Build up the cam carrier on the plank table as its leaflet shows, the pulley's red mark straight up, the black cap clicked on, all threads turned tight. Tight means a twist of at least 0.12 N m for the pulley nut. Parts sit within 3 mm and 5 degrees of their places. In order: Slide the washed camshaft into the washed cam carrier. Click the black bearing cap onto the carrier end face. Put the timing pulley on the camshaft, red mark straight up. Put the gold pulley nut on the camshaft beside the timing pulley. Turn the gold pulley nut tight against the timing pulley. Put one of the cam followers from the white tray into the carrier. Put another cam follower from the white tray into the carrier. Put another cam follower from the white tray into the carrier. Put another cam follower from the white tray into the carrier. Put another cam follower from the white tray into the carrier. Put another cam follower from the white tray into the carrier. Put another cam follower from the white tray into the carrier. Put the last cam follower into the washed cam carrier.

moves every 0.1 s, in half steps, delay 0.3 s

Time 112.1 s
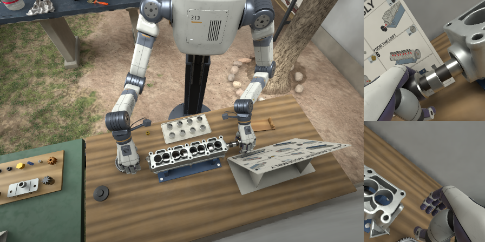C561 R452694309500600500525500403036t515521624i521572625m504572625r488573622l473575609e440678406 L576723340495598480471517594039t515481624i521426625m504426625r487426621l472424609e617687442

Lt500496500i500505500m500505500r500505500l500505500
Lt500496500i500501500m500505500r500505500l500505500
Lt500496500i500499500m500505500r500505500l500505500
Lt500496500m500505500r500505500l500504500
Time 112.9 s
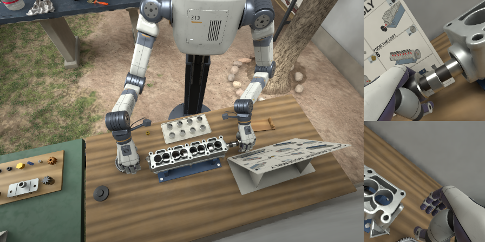C561 R452694309500600500525500403036t515521624i521572625m504572625r488573622l473575609e440678406 L576723340495598481471517594019t516470624i521433626m504440625r487439622l472438609e617687442

Lt500501500m500506500r500505500l500504500
Lt501493498i500504499m500501499r501500500l500501500
Lt502484496i500509498m500502498r500499500l500499500
L500500500t502482495i500510498r500498500
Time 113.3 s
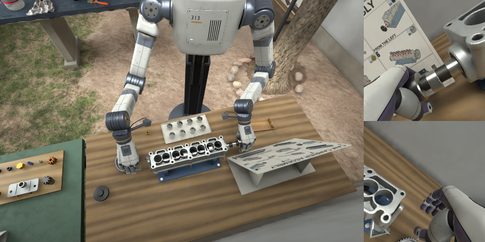C561 R452694309500600500525500403036t515521624i521572625m504572625r488573622l473575609e440678406 L576723340495598480471517594016t515471625i521433626m504446626r487445622l473443609e617687442

Lt500487496i500508498m500502499
Lt499488496i499508498m500503499
Lt499486495i499509497r500501500l500501500
Lt500483493i499510496m500503498
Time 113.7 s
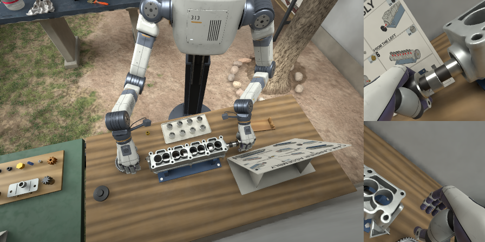C561 R451694309500600500525500403036t515521624i521572625m504572625r488573622l473575609e440678406 L576723340496598480470517594002t517460622i521439624m504449624r488445622l472443609e617687442

Lt501480491i500511496m500503498
Lt501479490i500511496m500504495r501508495l504508496
Lm501513491r502514493l506511495
Lm501513490r502513492l505511495
Lm501512490r502512491l505510494
